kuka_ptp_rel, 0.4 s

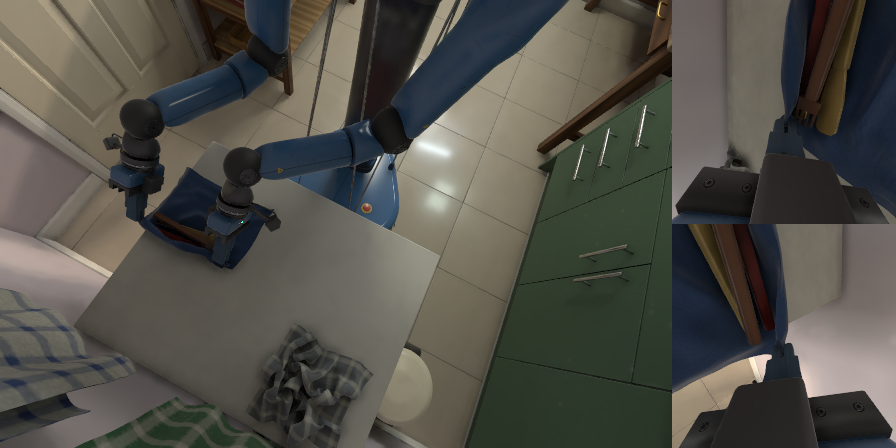R joints 17 1 104 14 -62 -109, 579 -324 823, 70 0 -71, 71 0 70, 2. L joints -43 17 83 -32 -67 -43, 575 -101 824, 71 0 -71, -71 0 -71, 3. Torso joints 635. Base. Camera 605 140 1521, -30 -6 -95, -45 89 8

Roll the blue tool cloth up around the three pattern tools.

R: PTP_REL {A1 0.10, A2 -0.61, A3 0.19, A4 0.41, A5 1.07, A6 -0.35}
R: GRIP(0.0)
L: GRIP(0.0)
